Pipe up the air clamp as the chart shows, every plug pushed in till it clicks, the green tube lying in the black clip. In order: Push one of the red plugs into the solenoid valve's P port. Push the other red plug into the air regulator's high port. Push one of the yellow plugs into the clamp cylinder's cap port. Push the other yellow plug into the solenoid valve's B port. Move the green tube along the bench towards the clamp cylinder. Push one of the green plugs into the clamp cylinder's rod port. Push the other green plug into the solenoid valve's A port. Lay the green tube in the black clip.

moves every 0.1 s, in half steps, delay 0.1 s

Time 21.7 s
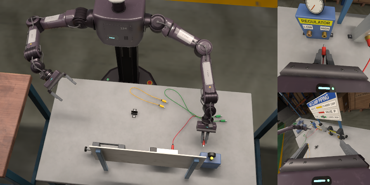C563 R398908452576539448436536433110e338899563 L593974401492574433401500511013e588895518

L495494468
L497496474
L497496480
L499498484
L499500484498500498500
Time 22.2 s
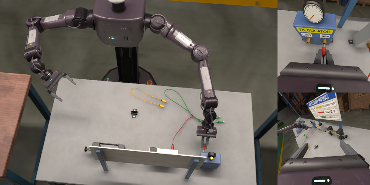C563 R398908452576539448435536433110e338899563 L592973393492574433401500511013e583897510

L497500482
L497498474496500500500
L497498470
L497498472494498500500
hold
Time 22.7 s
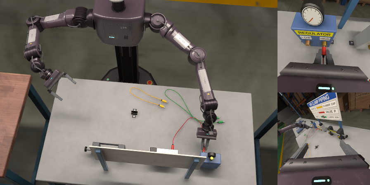C563 R398908454576539448436536433110e338898563 L593974391492575434401500512013e579898505

hold
hold
L497498470
L496498464492500502500
hold
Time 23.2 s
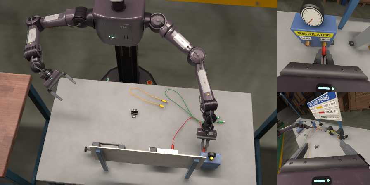C563 R398908453576539448436536433110e338898563 L592974390492574434401500512013e578899504

hold
hold
L497498480494498500500
L498498490
L498498498496500500500
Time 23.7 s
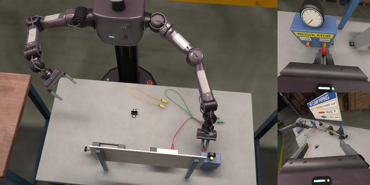C563 R398908453576539448436536433110e338898563 L592974389492574434401500511013e577899504

L498498504498500500521
hold
hold
hold
hold
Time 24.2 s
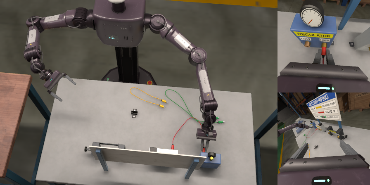C563 R398908452576539448435536433110e338899563 L592974389493574433401500511023e580898506

L500496506
L500494508
L503478516500494500500
L503460530500484500500
L494452548500474500500
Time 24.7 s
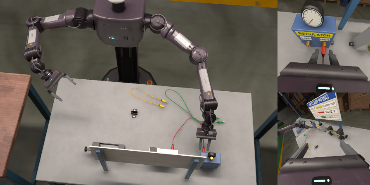C563 R398908452576539448435536433110e338899563 L593972391494574433400500509034e582897509

L479454563500470500500
L459470570500468500500
L441492572502466502500
L431504571502468502500
L431506573502468500500
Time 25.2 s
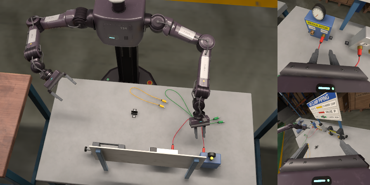C563 R398908453576539448436536433110e338899563 L585964407513574434402500480034e592891525

L433506575500468500500
L431508575500468500500
L431508575502466500500
L431508573502466500500e478524451
L437508569502470500500e468528443
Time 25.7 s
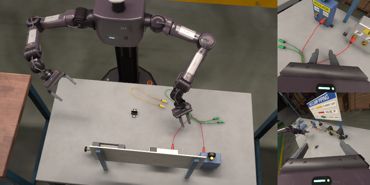C563 R398908453576539448436536433110e338899563 L566966428533574442413500451034e592892525

L439506563502472500500e461528430
L444506550502478502500e453496420
L463504528502488502500e461456430
L487502519502490500500e470432443
L495502520502490498500e468440449
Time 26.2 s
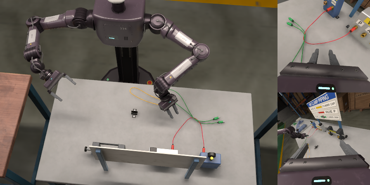C563 R398908452576539448436536433110e338899563 L551968442543575450425499433034e583892509

L493500518502492498500e468452455
L489502518502492500500e466460463
L487502517500492500500e463464466
L487502517500492500500e461466466
L487502517500492500500e463472470
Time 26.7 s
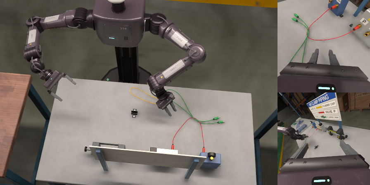C563 R398908452576539448436536433110e338899563 L548968447547575454431499428034e575878498

L483504523502490500500e453470466
L462512544502482500500e408458442
L445520564500472500500e369458430
L441526568500470500500e362478442
L445528564502470500500e380498461
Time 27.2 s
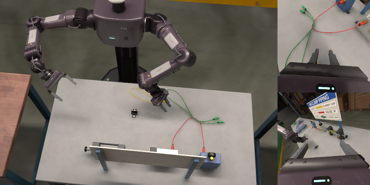C563 R398908452576539448435536433110e338899563 L539971456554575462443500418034e554868485

L458524550502476500500e409506476
L474520537500484500500e434504487
L489512520500492502500e468502495
hold
hold
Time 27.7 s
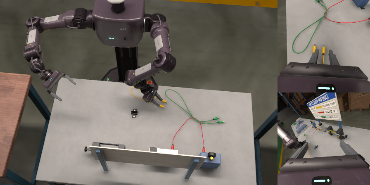C563 R398908452576539448436536433110e338899563 L529977468560575473459500409034e532868479

hold
hold
hold
hold
L506500500
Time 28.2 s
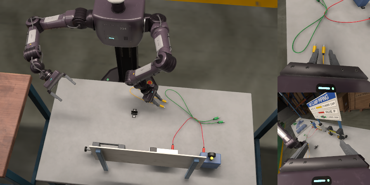C563 R397908452576539448436536433110e338899563 L529977468560576473459500409034e532868479

hold
hold
hold
L508512500e486502499
L514526497e488508497
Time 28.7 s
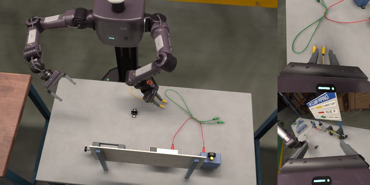C563 R398908452576539448436536433110e338899563 L530978468560576473459500409034e532868479

L512530495500502500500
L510528496
L510526500
L508520500
L504512502
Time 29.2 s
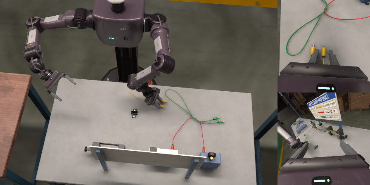C563 R398908452576539448436536433110e338899563 L533985466560575473458500409034e531872478

hold
hold
L500500502500500502466
hold
hold
hold
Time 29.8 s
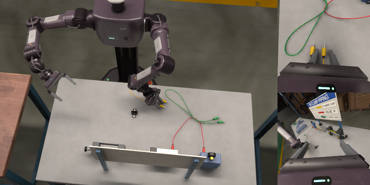C563 R398908452576539448436536433110e338899563 L533986466559576472458500409030e531873478

hold
hold
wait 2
L502474500500510500500
L500448496500520500500
L490432492500526500500
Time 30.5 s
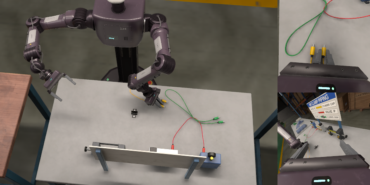C563 R398908452576539448436536433110e338899563 L532984466558576471455500411013e531871478

L479428485500532500500
L457440472500536500500e495446514
L438462461500538500500e480466507
L420482449500538500500e470486501
L412494442498538500500e462496498
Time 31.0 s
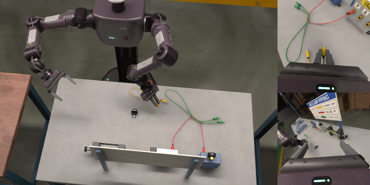C563 R398908453576539448436536433110e338899563 L523968460546576454430500429013e532856482

L408498442498538502500e462498498
L406498444500538502500e472500499
L404496444500538502500e490518494
L406498444500538500500e505534488
L412500440500538500500e519546487
